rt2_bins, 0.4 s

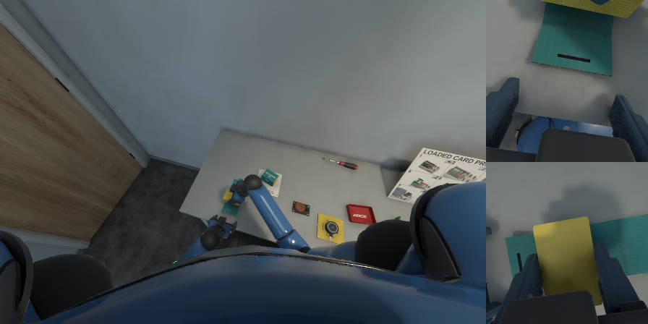R 412 15 77, 16 39 -91, 93 -38 0, 53. L 305 61 23, 49 -20 -85, -38 -92 0, 94. Base. Camera 99 -6 877, 54 -5 -84, -10 -100 0

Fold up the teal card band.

0 129 128 107 128 128 128 136 132 126 127 130 132 128 120 128 128 128
